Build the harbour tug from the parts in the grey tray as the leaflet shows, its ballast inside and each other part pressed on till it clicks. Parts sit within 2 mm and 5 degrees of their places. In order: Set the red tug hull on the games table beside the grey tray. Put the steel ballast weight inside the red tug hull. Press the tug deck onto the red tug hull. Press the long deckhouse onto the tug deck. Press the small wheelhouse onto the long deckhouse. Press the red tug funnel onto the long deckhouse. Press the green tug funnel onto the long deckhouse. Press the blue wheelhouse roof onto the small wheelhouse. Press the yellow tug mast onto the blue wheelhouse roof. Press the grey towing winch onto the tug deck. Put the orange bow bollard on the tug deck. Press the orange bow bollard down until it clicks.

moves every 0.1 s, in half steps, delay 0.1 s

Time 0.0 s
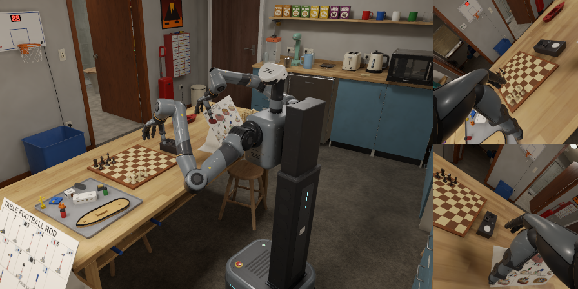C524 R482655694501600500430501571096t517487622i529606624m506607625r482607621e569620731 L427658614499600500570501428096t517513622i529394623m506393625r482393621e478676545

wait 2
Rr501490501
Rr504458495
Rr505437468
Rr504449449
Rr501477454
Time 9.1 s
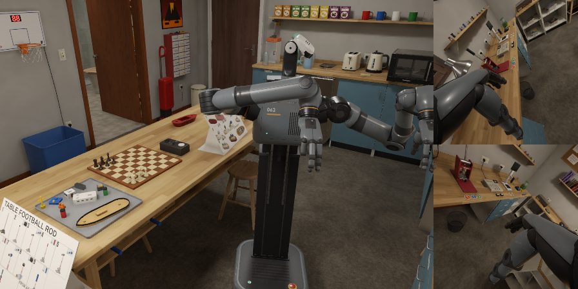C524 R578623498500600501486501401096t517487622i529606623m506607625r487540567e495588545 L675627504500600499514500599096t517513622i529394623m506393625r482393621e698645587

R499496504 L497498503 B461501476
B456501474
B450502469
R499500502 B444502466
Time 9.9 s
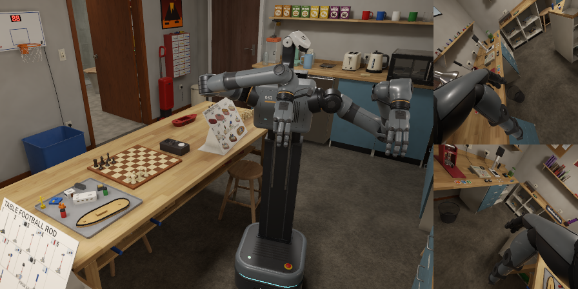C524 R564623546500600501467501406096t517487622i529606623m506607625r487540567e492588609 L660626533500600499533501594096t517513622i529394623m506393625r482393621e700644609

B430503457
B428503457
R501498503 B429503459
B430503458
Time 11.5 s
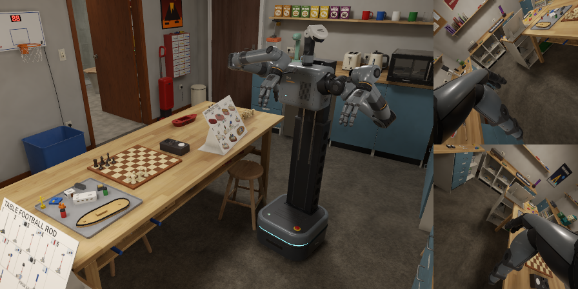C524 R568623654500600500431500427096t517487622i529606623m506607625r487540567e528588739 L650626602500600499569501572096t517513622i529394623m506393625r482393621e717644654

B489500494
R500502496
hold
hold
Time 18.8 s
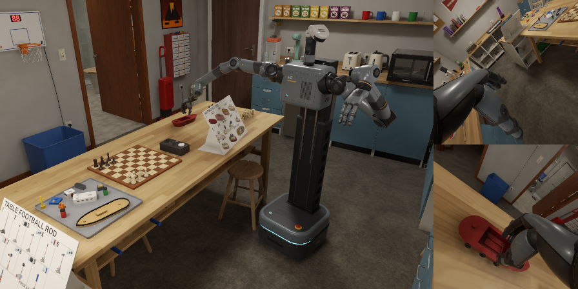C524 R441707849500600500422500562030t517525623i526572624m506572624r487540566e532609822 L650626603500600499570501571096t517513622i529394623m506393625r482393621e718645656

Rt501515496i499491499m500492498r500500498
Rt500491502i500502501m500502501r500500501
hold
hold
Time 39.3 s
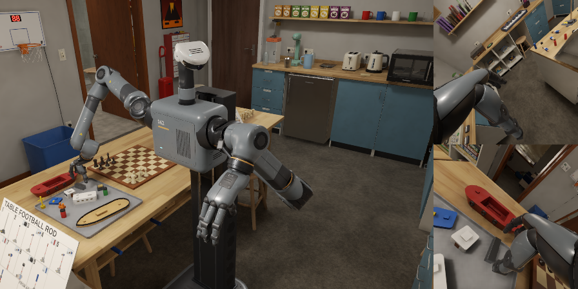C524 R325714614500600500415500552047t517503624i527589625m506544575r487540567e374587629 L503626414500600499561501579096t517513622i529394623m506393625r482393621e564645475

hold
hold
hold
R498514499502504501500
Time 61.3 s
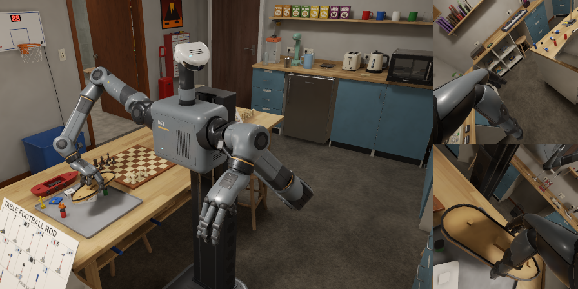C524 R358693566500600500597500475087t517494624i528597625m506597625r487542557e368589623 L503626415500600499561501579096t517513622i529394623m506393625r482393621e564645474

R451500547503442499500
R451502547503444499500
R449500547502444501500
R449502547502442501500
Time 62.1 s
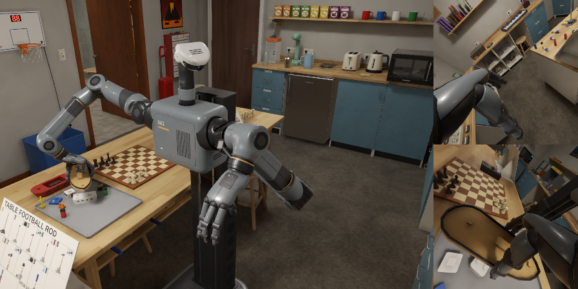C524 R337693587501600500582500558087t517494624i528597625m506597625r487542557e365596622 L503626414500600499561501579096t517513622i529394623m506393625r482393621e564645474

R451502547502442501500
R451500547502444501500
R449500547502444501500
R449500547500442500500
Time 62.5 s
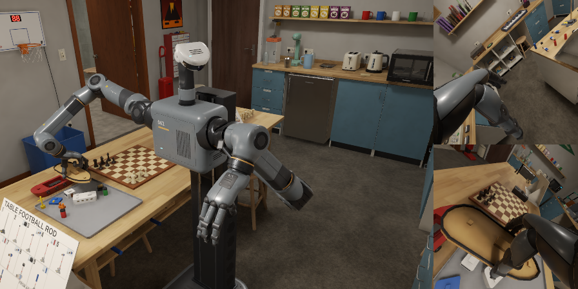C524 R327693597500600500550500587087t517494624i528597625m506597625r487542557e366594622 L503626414500600499561501579096t517513622i529394623m506393625r482393621e564645474

R449500547500442500500
R451500547502442501500
R451500547502442501500
R451500547500442500500
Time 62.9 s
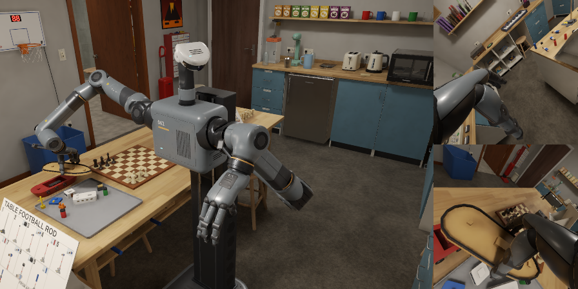C524 R316693607501600500509500600087t517494624i528597625m506597625r487542557e368589623 L503626414500600499561501579096t517513622i529394623m506393625r482393621e564645474

R450500549500444500500
R450502549502442501500
R451504547501442503500
R451508547499444502500
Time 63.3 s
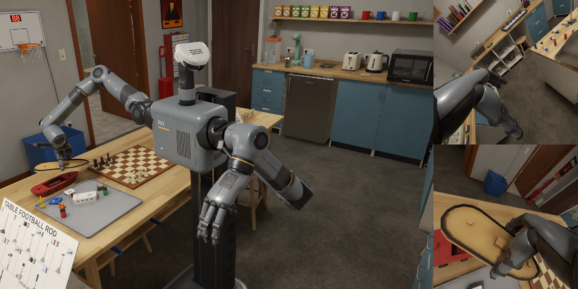C524 R305693618501600500466500594087t517494624i528597625m506597625r487542557e371584623 L503626414500600499561501579096t517513622i529394623m506393625r482393621e564645474

R450512549500442500500
R450522549500442500500
R451532547502444501500t502532503r500501499
R463544539502454501500
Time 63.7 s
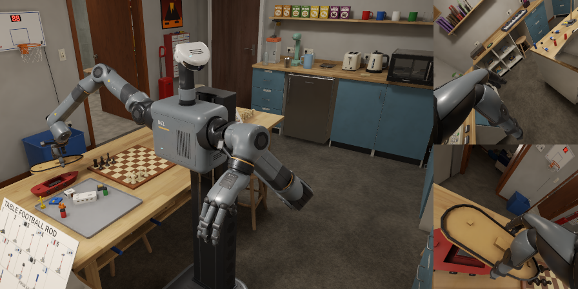C524 R295697628501600500430501572087t517494624i528597625m506597625r487542557e370585624 L503626414500600499561501579096t517513622i529394623m506393625r482393621e564645474

R474550528499466502500
R484546518499482502500
R494536509
R499520502
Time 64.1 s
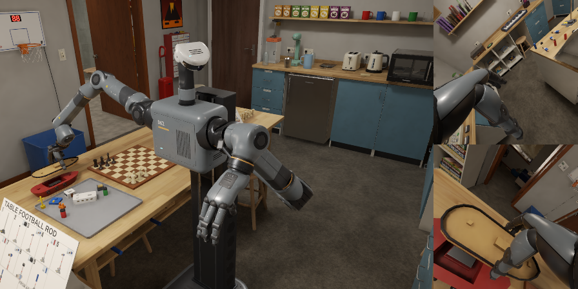C524 R290707633501600500417501556087t517493624i528597625m506597625r486543556e368593625 L503626415500600499561501579096t517513622i529394623m506393625r482393621e564645474

hold
hold
hold
hold
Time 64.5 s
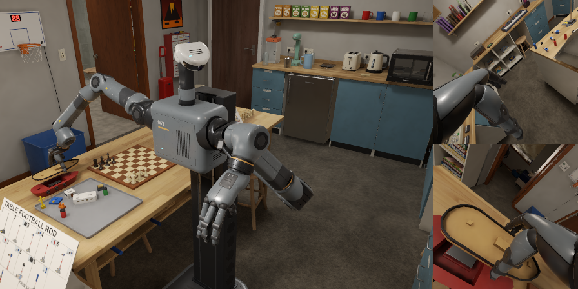C524 R290708633500600500417500556087t517493624i528597625m506597625r486543556e368594625 L503626414500600499561501579096t517513622i529394623m506393625r482393621e564645474

R504504484
R509506467498500499500
R510508459
R510508459498500499500
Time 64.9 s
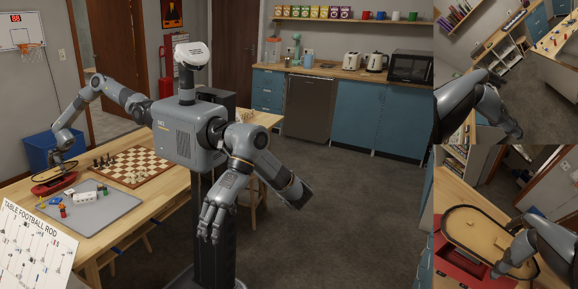C524 R291710627501600499417501556087t517493624i528597625m506597625r486543556e367594624 L503626415500600499561501579096t517513622i529394623m506393625r482393621e564645474

R512508459499500497500
R511508461499500497500
R507512471t503531503
R505516483
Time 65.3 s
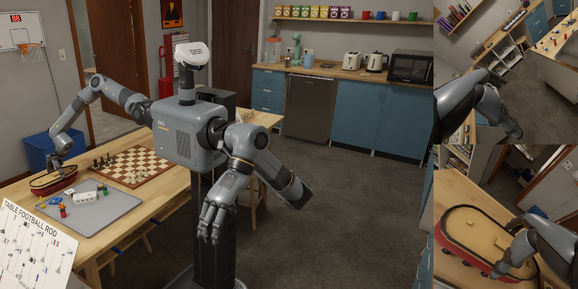C524 R293712619502600499417502556087t517493624i528597625m506597625r486543556e366595624 L503626414500600499561501579096t517513622i529394623m506393625r482393621e564645475

R503512493
hold
hold
hold
hold
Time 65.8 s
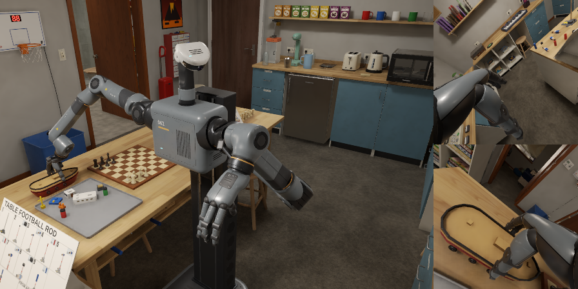C524 R293713618502600499417502556087t517493624i528597625m506597625r486543556e366597624 L503626414500600499561501579096t517513622i529394623m506393625r482393621e564645474

R501502498498500499500
R501504498
R500506500
R499506502t501531503i499483502
R500506500
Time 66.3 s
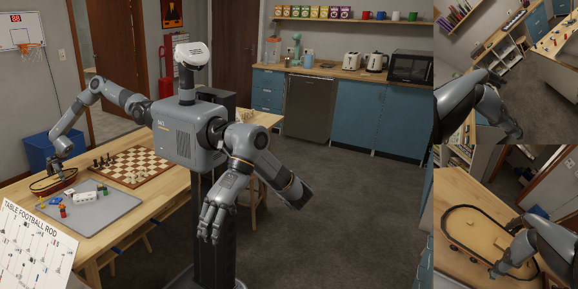C524 R293714618502600498417503556087t517493624i528597625m506597625r486543556e366598624 L503626414500600499561501579096t517513622i529394623m506393625r482393621e564645474

R500504500
R500504500
R500506500
hold
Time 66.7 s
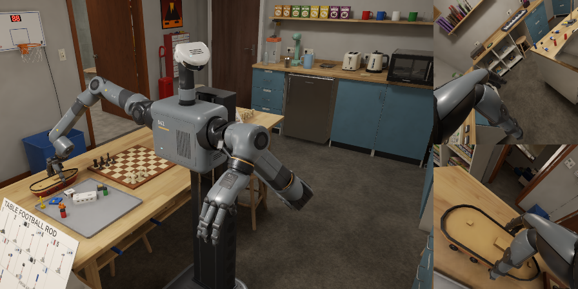C524 R293715618502600498417503556087t517493624i528597625m506597625r486543556e366598624 L503626414500600499561501579096t517513622i529394623m506393625r482393621e564645474

hold
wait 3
R500508500t502544501i499476501m500477499
R500510500t502547500i498475501m500476498
R502512501t502548500i498474501
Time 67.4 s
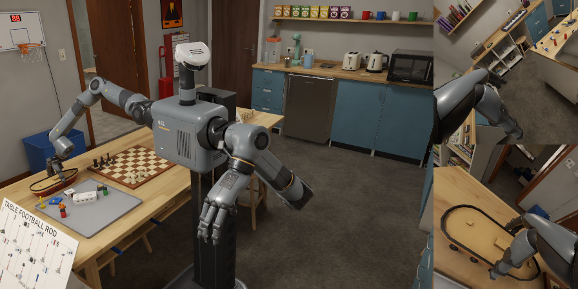C524 R293715618502600498417503556087t516493624i528596625m506596625r486543556e366599624 L503626414500600499561501579096t517513622i529394623m506393625r482393621e564645475

R502516501i498474501
R502518501
R502522501
R502526501
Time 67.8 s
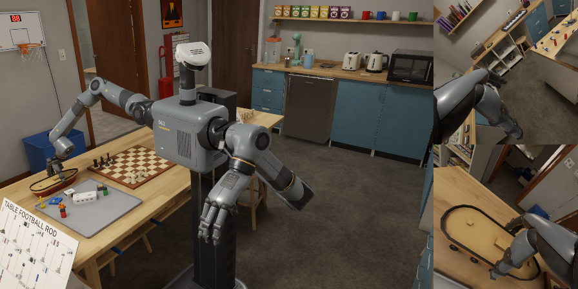C524 R293715618502600498417503556087t516493624i528596625m506597625r486543556e365599624 L504627414500600499561501579096t517513622i529394623m506393625r482393621e564645475

R502528501t503551498i498475500
R502530501
R502532501
R502536501
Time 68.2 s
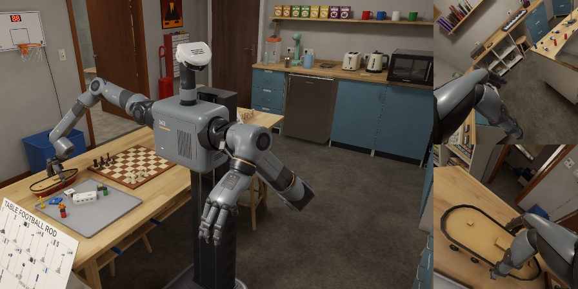C524 R293716618501600498417502556086t515493624i528596625m506597625r486543556e365600624 L504627414499600499561501579096t517513622i529394623m506393625r482393621e564645475

R502538501
hold
hold
R502530501
R502522501
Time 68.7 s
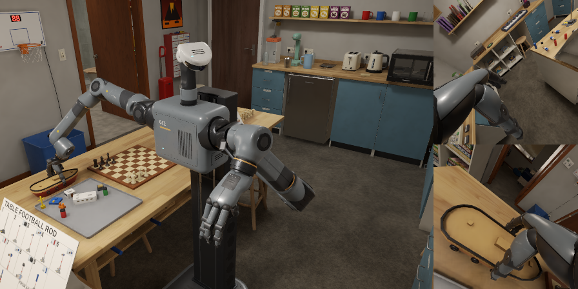C524 R293716618501600498417502556087t515493623i528596625m506597625r486543556e365600624 L504627414499600499561501579096t517513622i529394623m506393625r482393621e564645475

R502516501
R502510501
R502504501
R502500501
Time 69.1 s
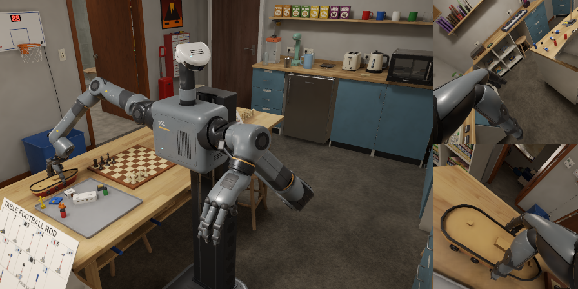C524 R293716618502600498417503556086t515494624i528596625m506597625r486543556e365599624 L503626414500600499561501579096t517513622i529394623m506393625r482393621e564645474

R502496501
R502494501
hold
hold
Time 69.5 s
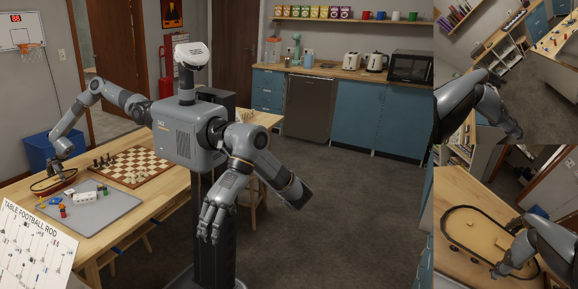C524 R293715618502600498417503556086t515494624i528596625m506597625r486543556e366598624 L503626415500600499561501579096t517513622i529394623m506393625r482393621e564645474

R500496500
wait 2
R500500500t502526503i499488502m500487500
R500502500t501500500i500499500m500499500
R500502500t500499500i500501500m500501500
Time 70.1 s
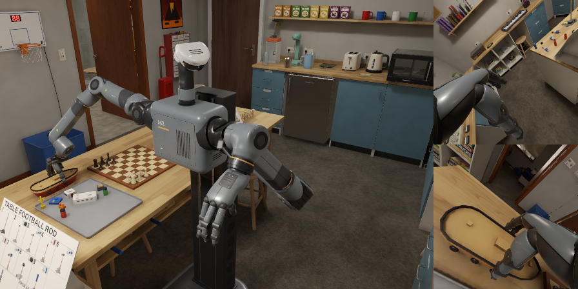C524 R293715618502600498417503556087t515493623i528597625m506597625r486543556e366598624 L503626415500600499561501579096t517513622i529394623m506393625r482393621e564645474

Rt500499500i500501500m500501500
Rt500499500i500502500m500502500
Ri500502500m500503500
Rt501497499i501507499m500508500r500499504
Rt502496499r500497506
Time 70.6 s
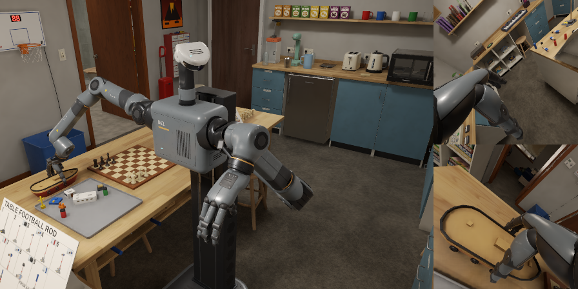C524 R293716618502600498417503556094t515490623i528600625m506601625r486543556e366599624 L503626414500600499561501579096t517513622i529394623m506393625r482393621e564645474

Rt502497499r500498507
Rt501499500r500499506
R502496501r500500504
R503476499r500500503
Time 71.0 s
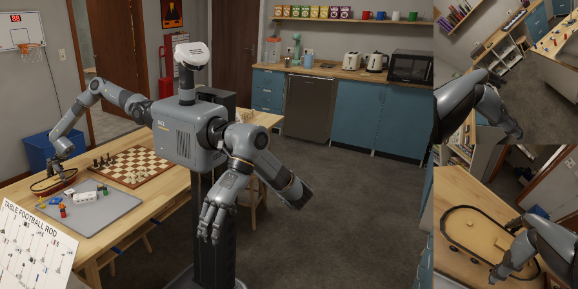C524 R293716618502600498417503556096t517487622i529606624m506607625r487540564e366598624 L503626414500600499561501579096t517513622i529394623m506393625r482393621e564645474

R503452497t500509502i500498501m500497500
R519432484500508500500t500512502i499492501m500492500
R540424469500516500500t500513501i499489501m500489500
R563440454503526499500t500510501i499488500m500489500
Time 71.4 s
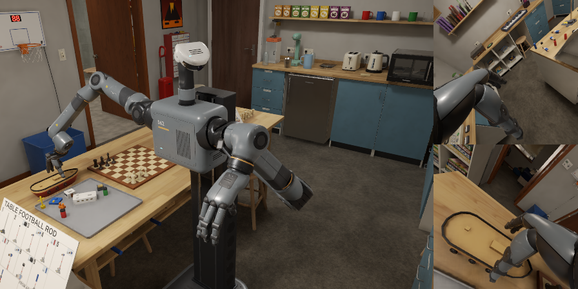C524 R296704616502600498419503559089t517495623i528600625m506601625r487540566e370586623 L503626415500600499561501579096t517513622i529394623m506393625r482393621e564645474

R579464443503532499500t500506500i499490500m500489500e517466500
R585482437502534501500i500495500m500495500
R586496435500536500500t500502498i500497500m500495500
R588504436500538500500t500506500i499493500m500493499r500500499
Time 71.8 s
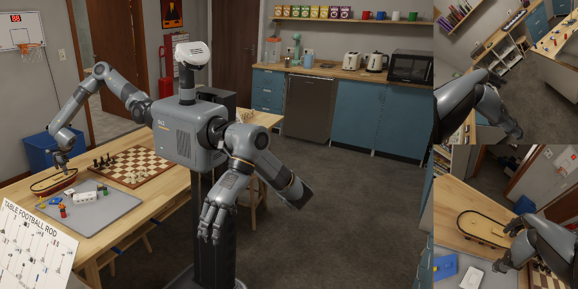C524 R313697603501600499435501576070t517503624i527589625m506590625r487540566e372582623 L503626414500600499561501579096t517513622i529394623m506393625r482393621e564645475

R589508434502536501500t500501500i500499500m500498500r500500501
R585520437503534499500t500509500i500496500m500496500r500500499
R579534443501532498500t500499500i500503500m500502500r500500501
R556550457500524500500
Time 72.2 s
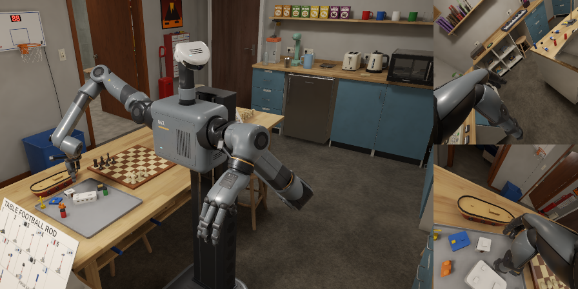C524 R332699590500600500458500591059t517510624i527585625m506585625r487540566e367591622 L503626414500600499561501579096t517513622i529394623m506393625r482393621e564645475

R530558478500512500500
R513550490
R505538498500502500500
R502520501
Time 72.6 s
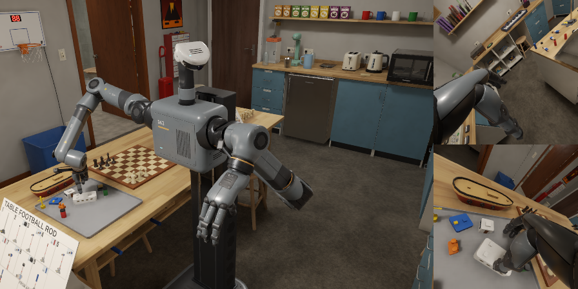C524 R338710585500600500466500594065t517506624i527587625m506588624r487540567e363602621 L503626414500600499561501579096t517513622i529394623m506393625r482393621e564645475

hold
hold
hold
hold
R512506498
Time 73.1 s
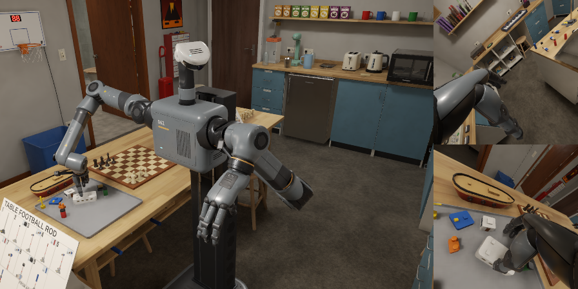C524 R338712585500600500466500594065t517506624i527587625m506588624r487540567e362603621 L503626414500600499561501579096t517513622i529394623m506393625r482393621e564645475

R521514495498498499500
R516524498
R506530500
R502530501
